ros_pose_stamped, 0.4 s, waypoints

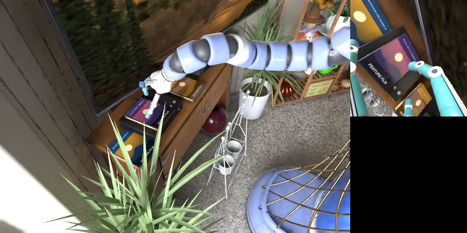R 761 256 181, 62 10 -78, 49 -83 28, 121, tips 0 -99 138, 7 4 146, -85 49 138. Camera 249 773 811, 41 -54 -73, -84 -54 -7
pose: {position: {x: 0.7605, y: 0.2555, z: 0.1810}, orientation: {x: 0.896, y: 0.290, z: 0.331, w: 0.052}}
gripper: {position: 0.1206}
thumb: {thumb_x: 0.0000, thumb_y: -0.0987, thumb_z: 0.1378}
index: {index_x: 0.0069, index_y: 0.0044, index_z: 0.1463}
middle: {middle_x: -0.0850, middle_y: 0.0489, middle_z: 0.1380}

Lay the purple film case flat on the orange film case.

pose: {position: {x: 0.8102, y: 0.2459, z: 0.1128}, orientation: {x: 0.902, y: 0.266, z: 0.332, w: 0.080}}
gripper: {position: 0.1201}
thumb: {thumb_x: 0.0000, thumb_y: -0.0978, thumb_z: 0.1377}
index: {index_x: 0.0070, index_y: 0.0036, index_z: 0.1460}
middle: {middle_x: -0.0847, middle_y: 0.0487, middle_z: 0.1377}
